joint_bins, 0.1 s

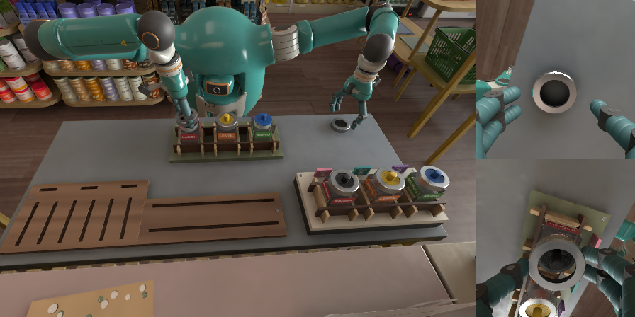R joints 127 68 -70 110 122 -94 -124, 403 -109 135, -6 13 -99, -95 -32 2, 54, tips 0 -35 145, 12 36 147, -12 35 147. L joints 122 119 -87 126 -70 93 52, 339 406 52, 0 -1 -100, 95 32 0, 79, tips 0 48 146, 12 -47 147, -12 -47 147. Torso joints 418. Base. Camera 941 -35 595, -63 9 -77, 10 99 4

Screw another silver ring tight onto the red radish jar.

127 128 128 129 127 129 128 78 128 128 128 128 128 128 128 128 128 128 128 128 128 128 128 128 160 128 128 128 128 128 128 128 128 128 128 128 128 128
